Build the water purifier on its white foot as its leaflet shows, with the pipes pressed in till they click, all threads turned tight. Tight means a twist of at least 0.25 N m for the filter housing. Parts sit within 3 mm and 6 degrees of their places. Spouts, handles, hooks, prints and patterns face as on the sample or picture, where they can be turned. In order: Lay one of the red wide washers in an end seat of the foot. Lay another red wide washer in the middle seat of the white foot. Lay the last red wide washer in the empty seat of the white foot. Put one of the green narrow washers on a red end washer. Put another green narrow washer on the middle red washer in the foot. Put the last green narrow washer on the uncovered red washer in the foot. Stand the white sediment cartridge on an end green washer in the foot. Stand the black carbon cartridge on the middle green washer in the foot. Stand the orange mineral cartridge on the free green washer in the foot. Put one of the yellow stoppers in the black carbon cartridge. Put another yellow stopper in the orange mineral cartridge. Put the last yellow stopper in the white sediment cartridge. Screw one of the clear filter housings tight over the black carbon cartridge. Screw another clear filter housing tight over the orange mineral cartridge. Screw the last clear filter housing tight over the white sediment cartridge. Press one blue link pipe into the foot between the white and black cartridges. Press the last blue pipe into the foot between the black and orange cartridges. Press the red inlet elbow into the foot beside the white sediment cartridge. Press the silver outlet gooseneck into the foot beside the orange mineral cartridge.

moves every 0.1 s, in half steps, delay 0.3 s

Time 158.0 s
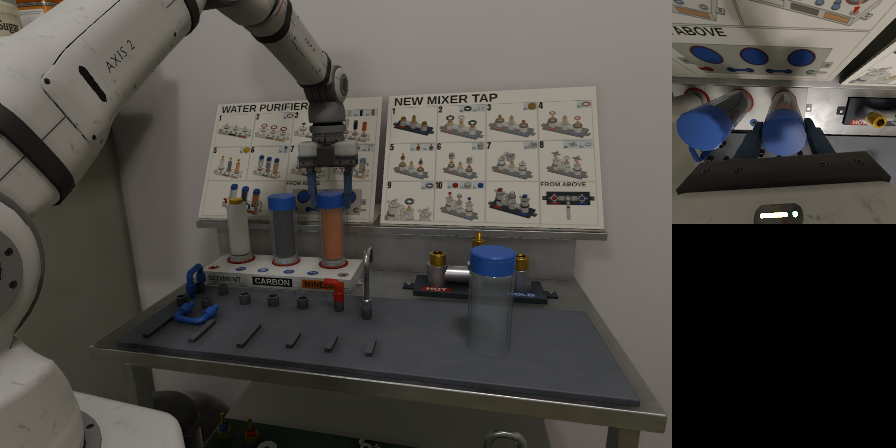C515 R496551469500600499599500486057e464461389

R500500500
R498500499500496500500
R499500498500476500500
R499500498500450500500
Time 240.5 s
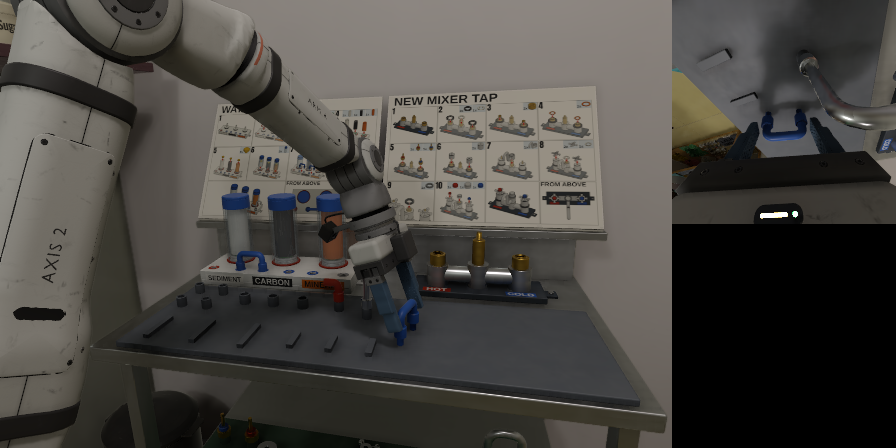C515 R523578399529594482551501586069e456479345

hold
hold
R500488500
R500476500
R500460500
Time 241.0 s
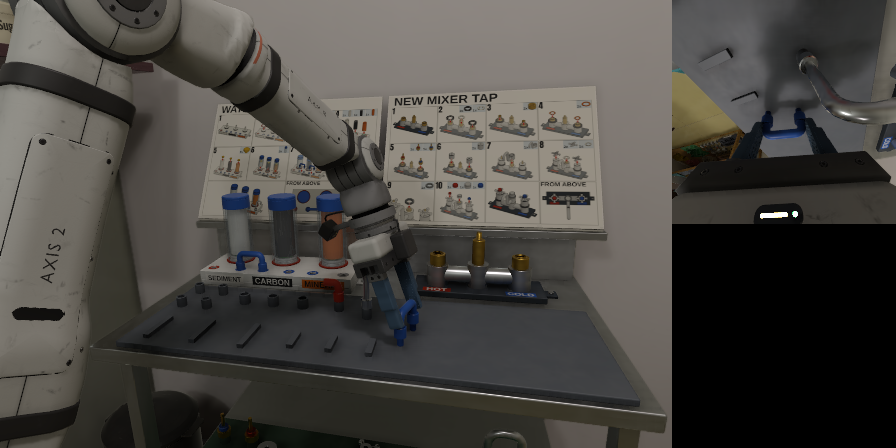C515 R523578399529594482551501586060e456479345

R500446500
R500424500
R500406500
R495398505500494500500
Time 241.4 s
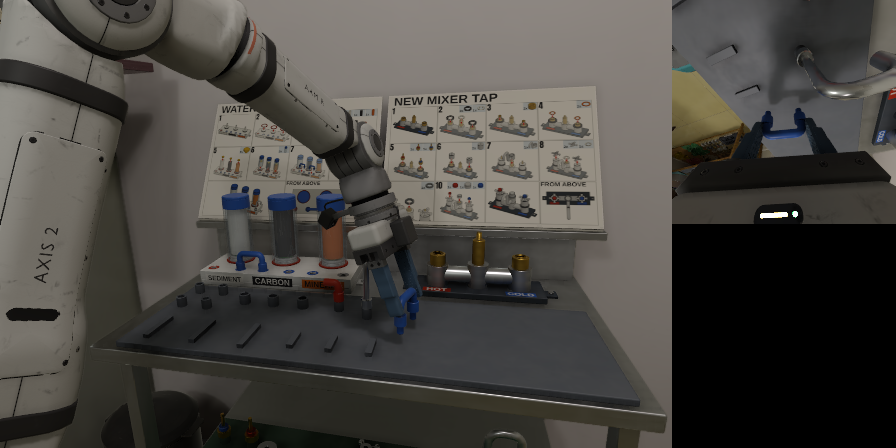C515 R523571399529594482551501586060e455479343

R486402518500482500500
R469424548500458500500
R452452575500436500500
R440486593500420500500
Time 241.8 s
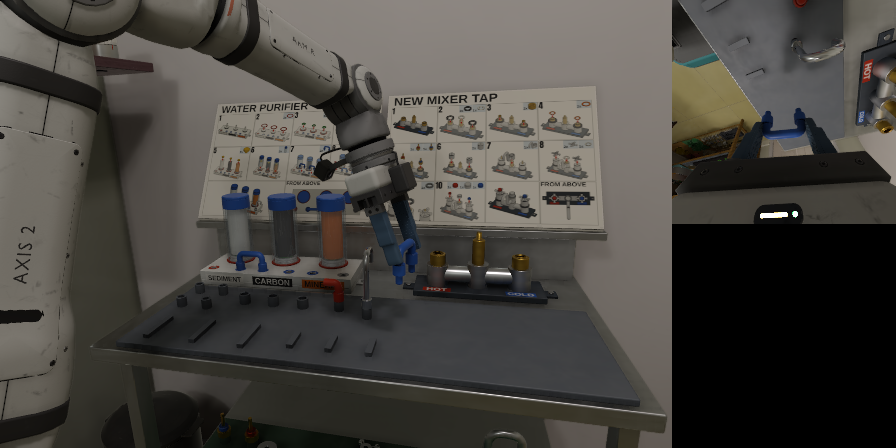C515 R523552401530594483549500587060e451477339

R433510599500412500500
R429524600500410500500
R428528602501410502500
R428528602502410501500
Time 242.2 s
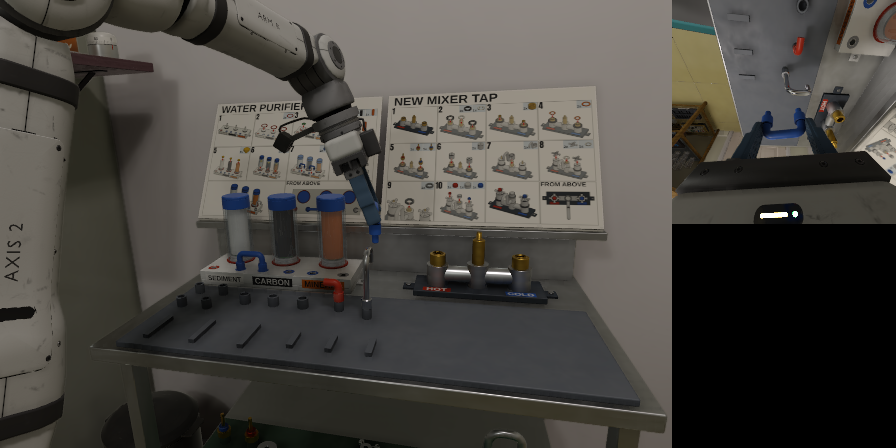C515 R512544417535594499501501600060e447476338

R425528601502410501500
R424532597502412501500
R430540593501416502500
R444558577500430500500
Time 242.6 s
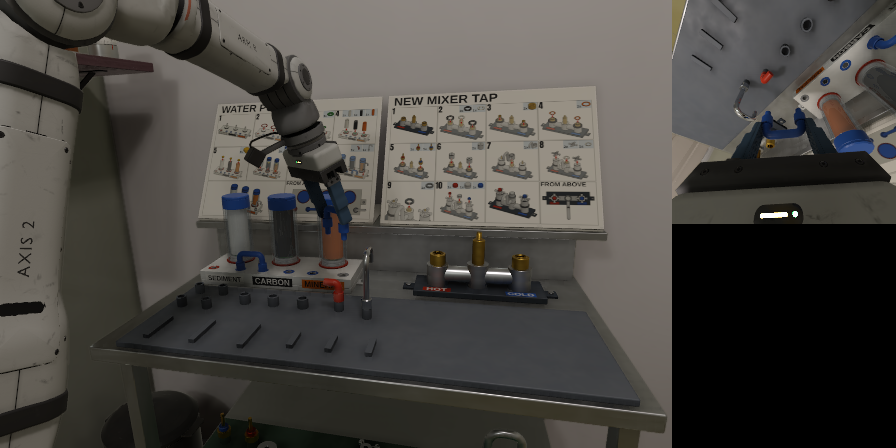C515 R496549438528594520439501579060e445476342

R457574555502450499500
R475574529502472501500
R491560513501488502500
R499538502500496500500
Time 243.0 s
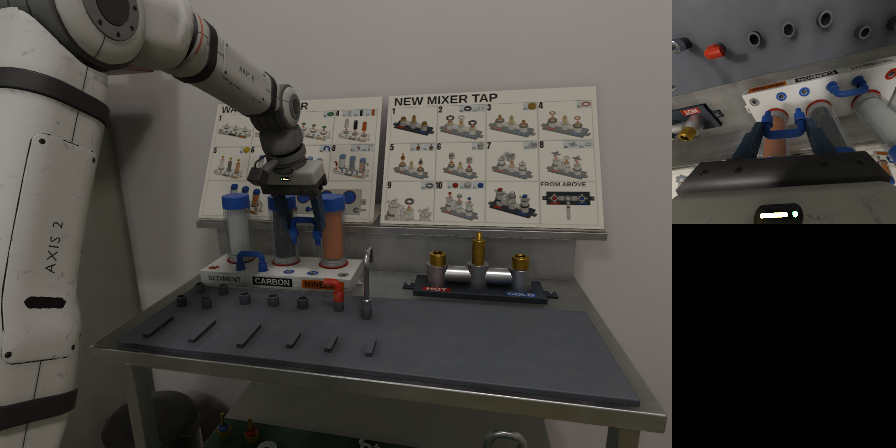C515 R483559456513594531406501535060e446480351

R500520500
R499508498
hold
hold
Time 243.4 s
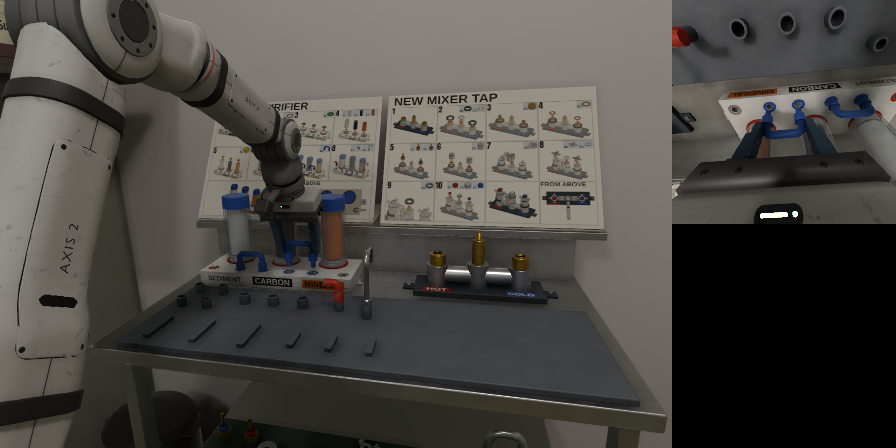C515 R480570459509594533403501526060e447482357

hold
R500506500502500501500
R499512498504502501500
R499516498504502501500
R499518498
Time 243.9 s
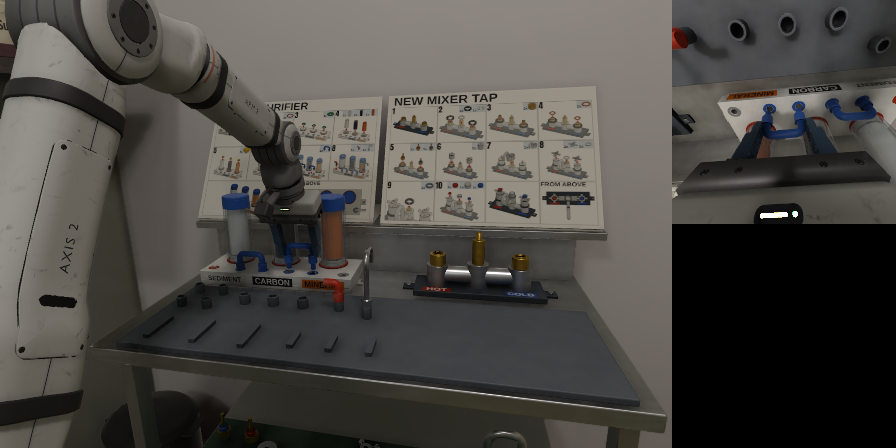C515 R480571459509594533403500526060e448482357

R500520500
R500526500
hold
R502510501
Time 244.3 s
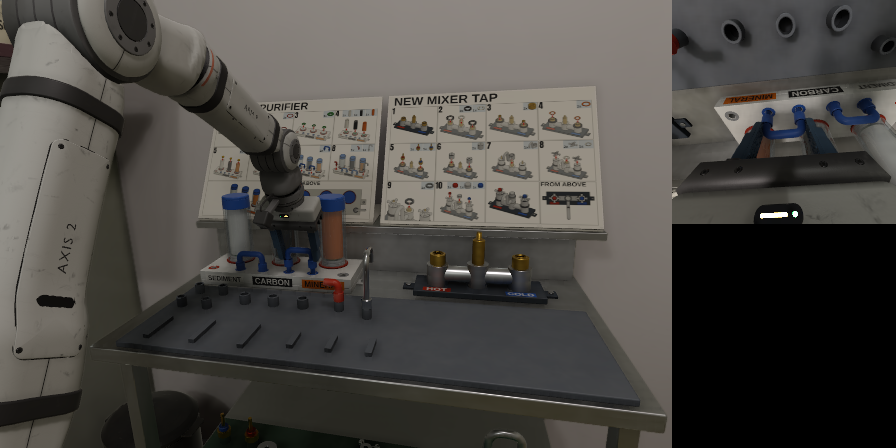C515 R480573458510593536404500527060e448482357

hold
hold
R502510499
R502516499
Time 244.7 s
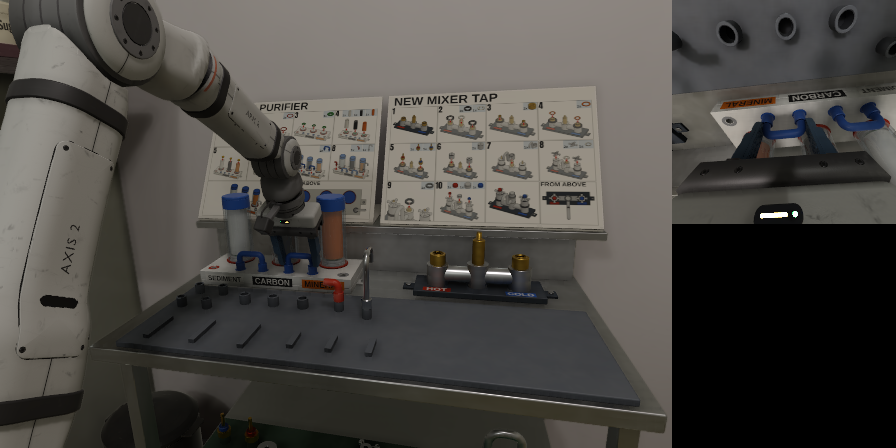C515 R480576458509593535404499527060e448483358

R502522499
R502528499
R502534499
R501538498
hold
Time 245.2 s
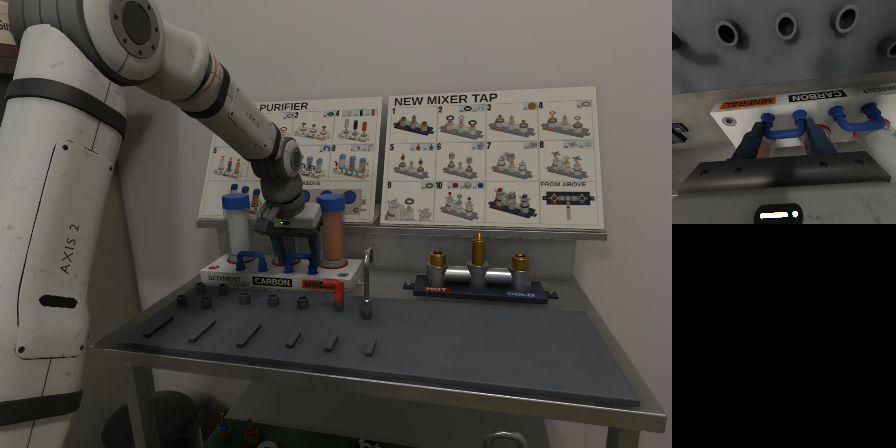C515 R480576458509593536404499527060e448483358

R501540498
hold
hold
R501532498
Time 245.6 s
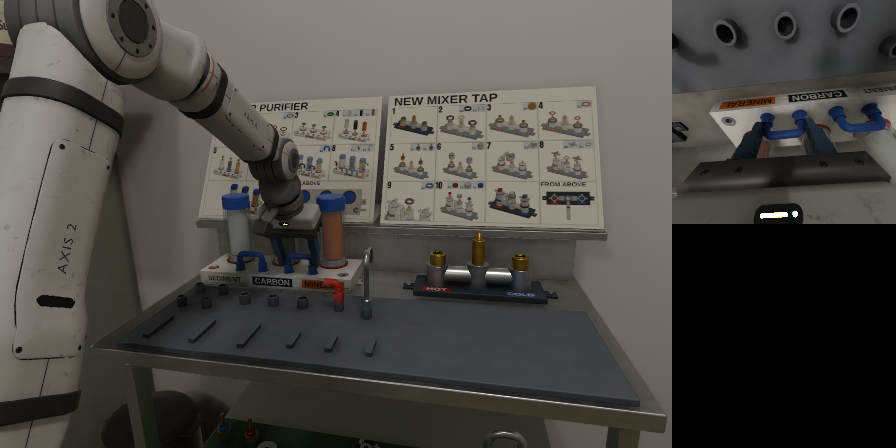C515 R480576458510592538404500527060e448483358

R501526498
R501516498
R501506498
R501498498
R501494498
R501492498
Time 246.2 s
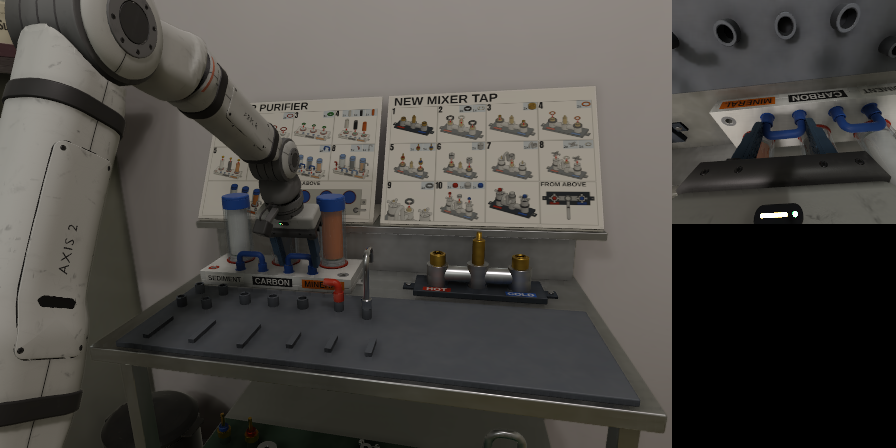C515 R480576458510593537404500527060e448483357

hold
hold
R501496498
R501500498
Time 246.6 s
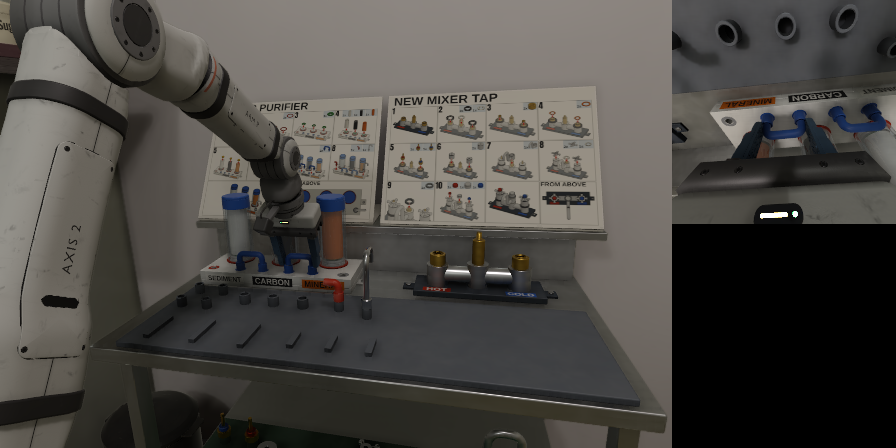C515 R480576458509593535404500527060e448483358

hold
hold
R501500498501500502516
hold
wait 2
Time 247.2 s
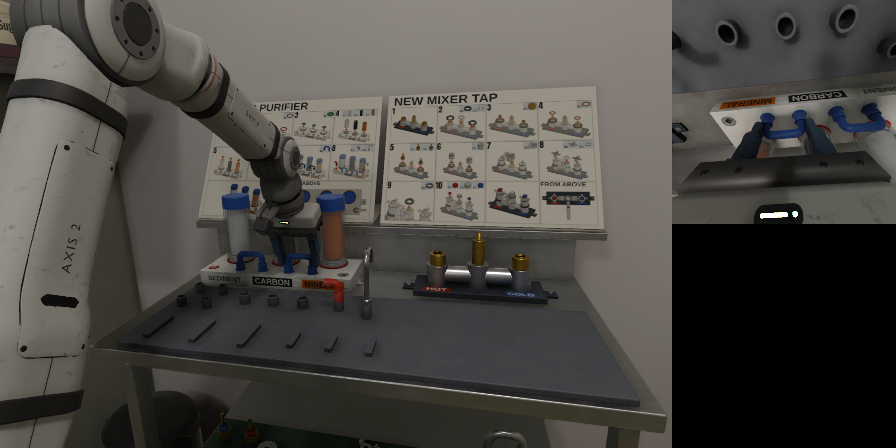C515 R480576458509593535404500527060e448483358

hold
hold
hold
hold
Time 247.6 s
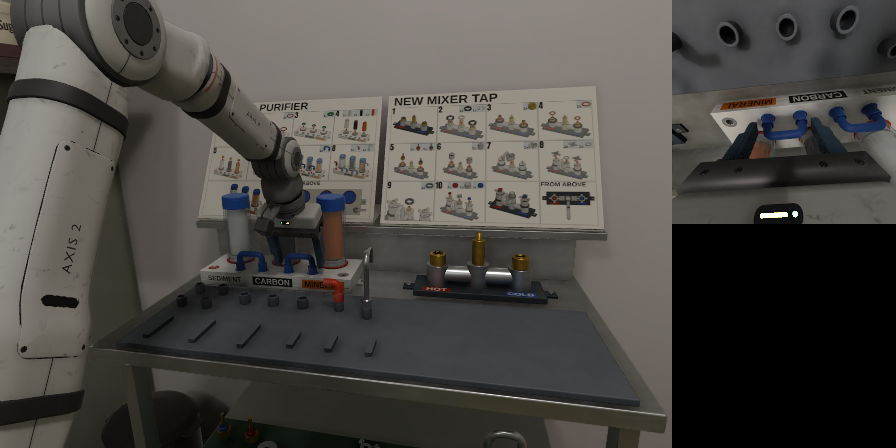C515 R480576458509593535404499527076e448483358

R500486500
R501472498500502500496
R509456487501518498500
R518450474503538497489
R527460455505564497500
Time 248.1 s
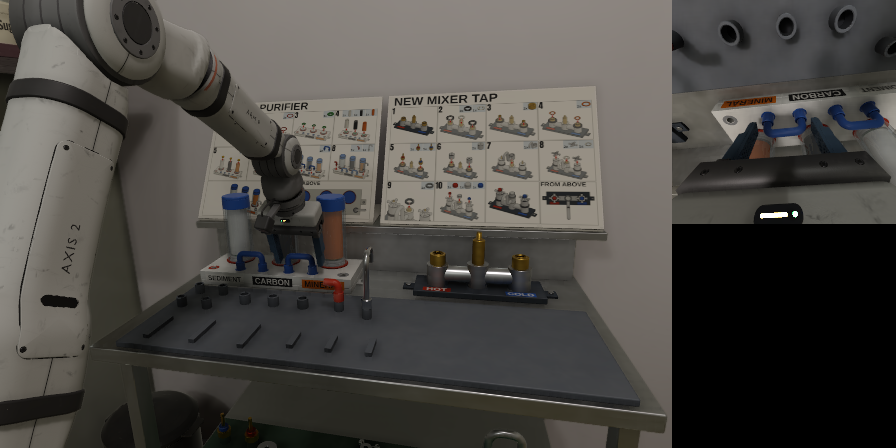C515 R480575458509593535404499527076e448483357

R538478440505584497488
R542490431507594494500
R543492427506600490488
R542490425504602491500
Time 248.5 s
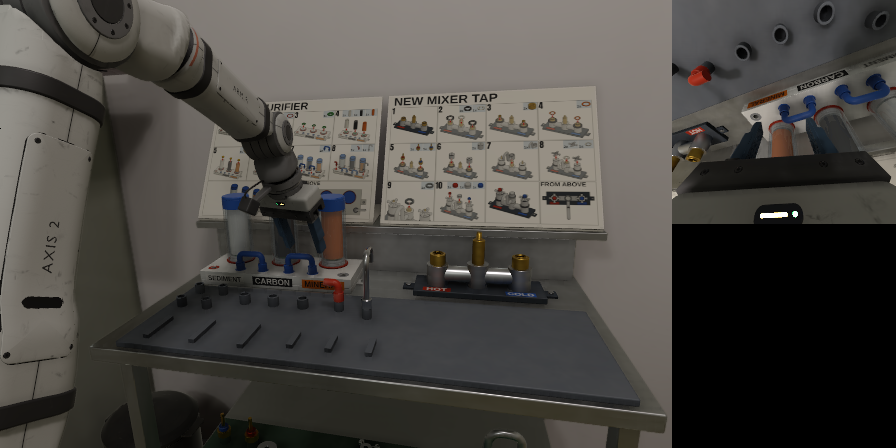C515 R485566451523592532419500558057e445479351

R541492423502600491491
R537500428499592490500
R527510439498578492500
R517518462497550495500
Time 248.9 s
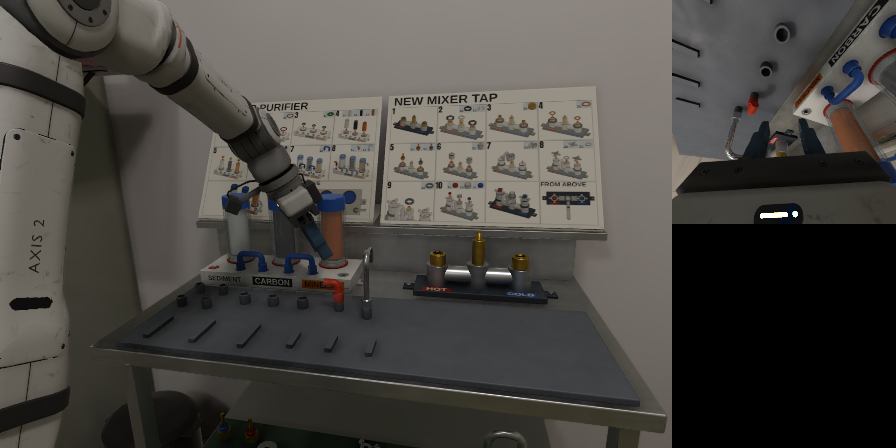C515 R494564436545589510478500598037e443478347

R506518484
R499512498500504500500
R500506500
hold
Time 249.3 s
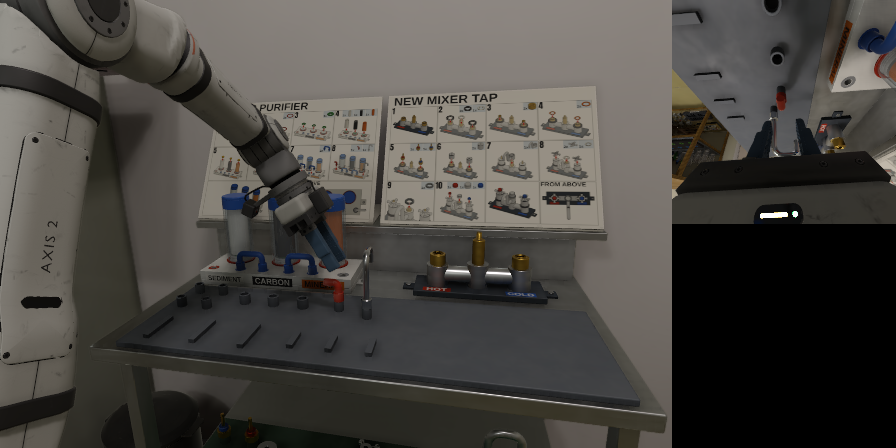C515 R499566425549586487525501597034e445479350

hold
hold
R499508498500502500500
R499520498500504500500
R500532500500504500500
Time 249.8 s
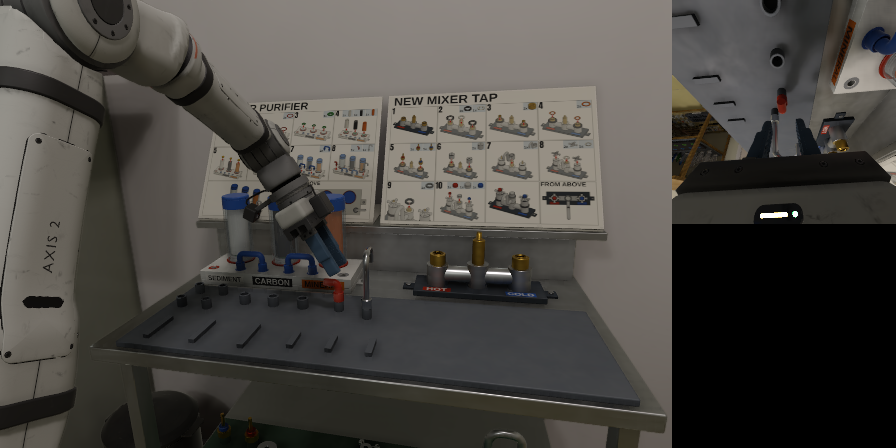C515 R499567425549586487525500597034e445480351

R500538500
R499534498
R500524500
R500512500
